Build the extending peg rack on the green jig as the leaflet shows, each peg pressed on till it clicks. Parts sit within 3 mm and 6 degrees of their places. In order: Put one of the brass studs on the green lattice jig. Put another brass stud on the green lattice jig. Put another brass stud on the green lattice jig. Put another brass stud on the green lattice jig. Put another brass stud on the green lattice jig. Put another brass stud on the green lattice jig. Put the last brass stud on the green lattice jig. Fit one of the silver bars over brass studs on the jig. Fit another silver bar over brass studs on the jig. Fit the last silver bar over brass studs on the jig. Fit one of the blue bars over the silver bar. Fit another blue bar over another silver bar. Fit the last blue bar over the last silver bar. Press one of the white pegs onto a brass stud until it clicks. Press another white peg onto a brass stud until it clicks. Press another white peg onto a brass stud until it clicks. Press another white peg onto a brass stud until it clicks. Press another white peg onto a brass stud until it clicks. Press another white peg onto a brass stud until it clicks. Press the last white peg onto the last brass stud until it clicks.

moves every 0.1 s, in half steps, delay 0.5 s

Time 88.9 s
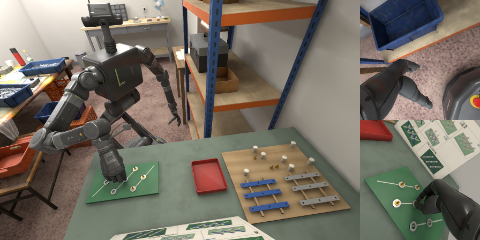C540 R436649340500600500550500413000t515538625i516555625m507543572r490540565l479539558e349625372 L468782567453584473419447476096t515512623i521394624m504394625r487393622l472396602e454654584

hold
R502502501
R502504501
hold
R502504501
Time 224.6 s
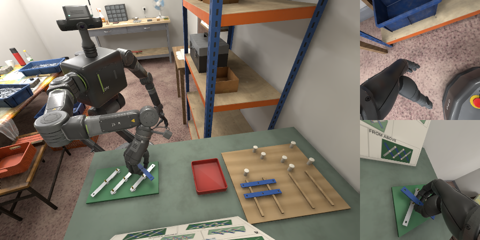C540 R457641343500600501443500418012t516532625i521560625m504558626r487555622l472555609e395588349 L436782559457584467423446465096t515512623i521394624m504394625r487393622l472396602e420654574

R497514494500498500500e496498498
R491528488500496500500e493494496
R491532488500496500500e493494496
R495526493e498494499
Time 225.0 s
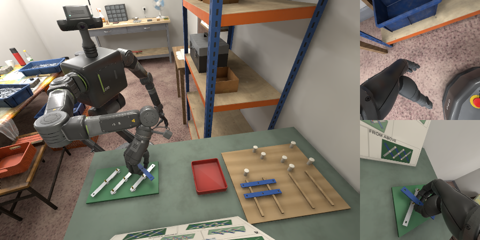C540 R457641343500600500443500418012t516532625i521560625m504558626r487555622l472555609e395588349 L436782560457584466423446465096t515512623i521394624m504394625r487393622l472396602e419654574

R499514497e502496501
R500506500
hold
hold
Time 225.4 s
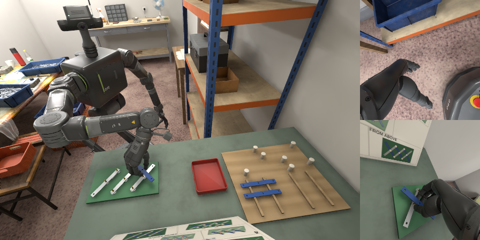C540 R456644342500600500444500417012t516532625i521560625m504558626r487555622l472555609e394587349 L436782560457584467423446465096t515512623i521394624m504394625r487393622l472396602e419654574

hold
R500500500
R500504500e502492501
Re504490502
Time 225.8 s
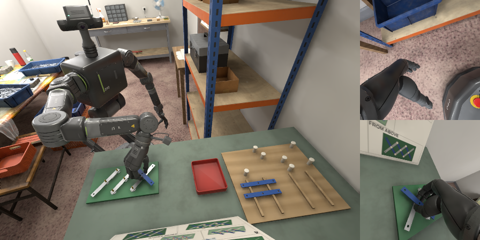C540 R456647342500600500445500417012t516532625i521560625m504558626r487555622l472555609e394587349 L436782560457584467423446465096t515512623i521394624m504394625r487393622l472396602e419654574

R498504499
R500504500
R498506499e502496501
R500508500
R500506500
R500506500
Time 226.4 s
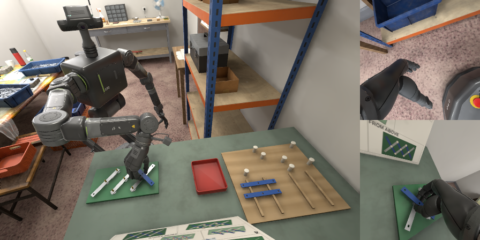C540 R455648342500600501445500417012t516532625i521560625m504558626r487555622l472555609e394586349 L436782559457584467423446465096t515512623i521394624m504394625r487393622l472396602e419654574

hold
Ri499496499r500498499
hold
hold
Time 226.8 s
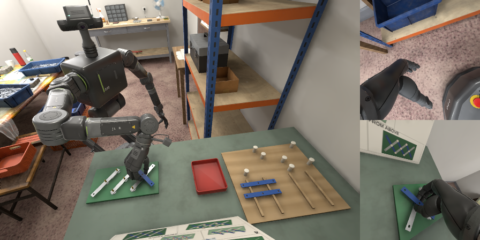C540 R455649342500600500445500417012t516532625i521560625m504558626r487555622l472555609e394585349 L436782560457584467423446465096t515512623i521394624m504394625r487393622l472396602e419654574

hold
hold
hold
hold
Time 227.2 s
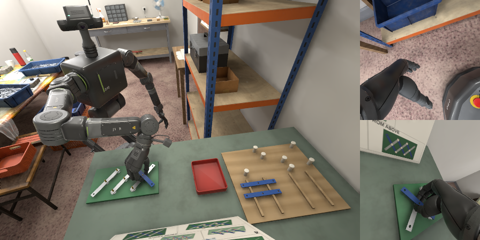C540 R456650342500600501445500417012t516532625i521560625m504558626r487555622l472555609e395585349 L436782560457584467423446465096t515512623i521394624m504394625r487393622l472396602e419654574

Rt499505499i500497499r500499500
Rt500501500i500499500m500499500r500499500
Rt500499500i500501500m500501500r500501500l500501500
Rt500499500i500502500m500502500r500502500l500502500
Rt500498500i500502500m500503500r500503500l500503500
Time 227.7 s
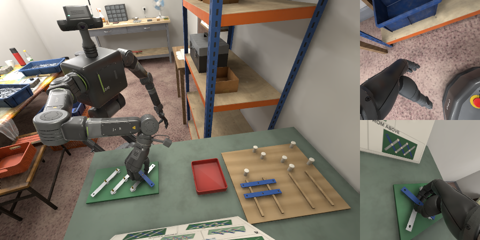C540 R456650342500600501445500417012t516532625i521560625m504558626r487555622l472555609e395585349 L436782560457584467423446465096t515512623i521394624m504394625r487393622l472396602e419654574

Rt500498500i500503500m500503500r500503500l500503500
Rt500495500i500506500m500508500r500508500l500508500
Rt500497500i500504500r500509500l499511500
Rr500508500l500509500
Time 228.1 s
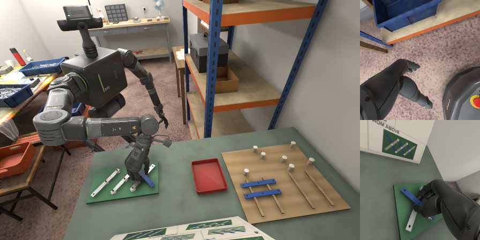C540 R456650342500600501445500417015t516530625i521561626m504558626r487555622l472556609e395585349 L436782560457584467423446465096t515512623i521394624m504394625r487393622l472396602e419654574

hold
hold
Rt500501500m500499500
R500496500
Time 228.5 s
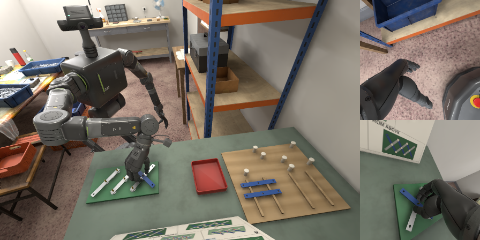C540 R456650342500600501445500417023t515527625i521566626m504565626r487562622l472562609e395585349 L436782560457584467423446465096t515512623i521394624m504394625r487393622l472396602e419654574

R500482500
R500464500e497474501
R498454499e498458504
R497454501e495452504
R499470502
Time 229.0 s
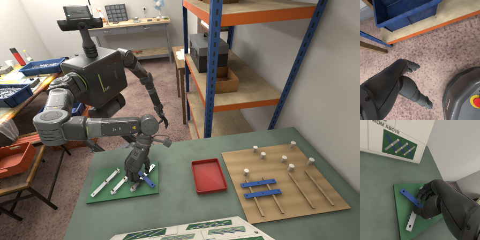C540 R456650342500600501445500417026t515526625i521567626m504567626r487568622l472569609e395585349 L436782560457584467423446465096t515512623i521394624m504394625r487393622l472396602e419654574

R500486500
hold
hold
hold
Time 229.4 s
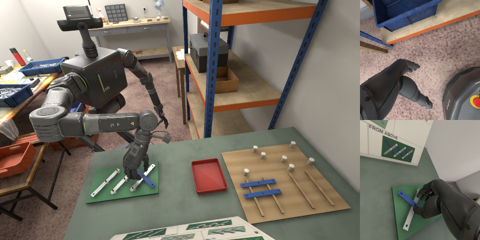C540 R455644342500600500445500417025t515527625i521567626m504567626r487568622l472569609e394581349 L436782560457584467423446465096t515512623i521394624m504394625r487393622l472396602e419654574

hold
hold
R499500497
hold
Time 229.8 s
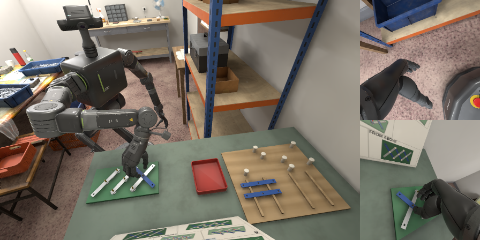C540 R456641342500600501445500417025t515527625i521567626m504567626r487568622l472569609e394578350 L436782560457584467423446465096t515512623i521394624m504394625r487393622l472396602e420654574

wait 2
R502500476500490500500
R505498453500478500500
R507498429500468500500
R508498422500464500500
R509500416500464500500
R509498416498462499500
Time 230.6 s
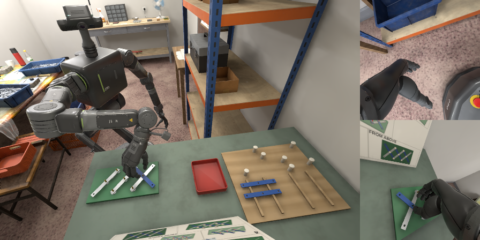C540 R455641341500600501445500417025t515527625i521567626m504567626r487568622l472569609e394578350 L436782560457584467423446465096t515512623i521394624m504394625r487393622l472396602e420654574

R508498418498462499500e474500490
R509498421498462499500e475500491
R509498430498468499500e482502495
R508498440498474499500
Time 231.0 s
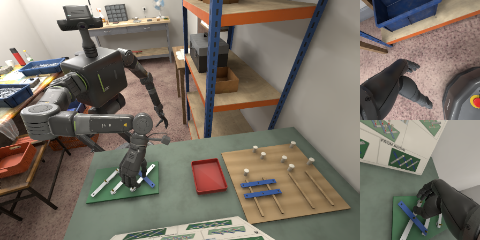C540 R457641330499600501460500408025t515527625i521567626m504567626r487568622l472569609e390578348 L436782560457584467423446465096t515512623i521394624m504394625r487393622l472396602e420654574

R504498463499484497500
R501500485
hold
hold
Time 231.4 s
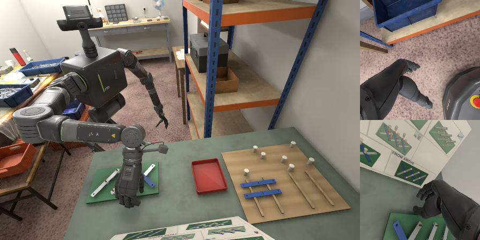C540 R459641315499600500484500401025t515527625i521567626m504567626r487568622l472569609e385579346 L436782559457584467423446465096t515512623i521394624m504394625r487393622l472396602e420654574

R502498501500500500500
R500498500
hold
B503500502
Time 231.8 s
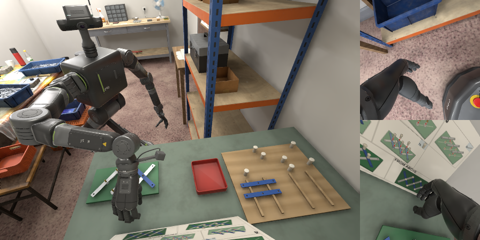C540 R459641306500600500496500400025t515527625i521567626m504567626r487568622l472569609e383580345 L436782560457584467423446465096t515512623i521394624m504394625r487393622l472396602e420654574

B511500506
B523501513
B536502520
B547502527
B556503532
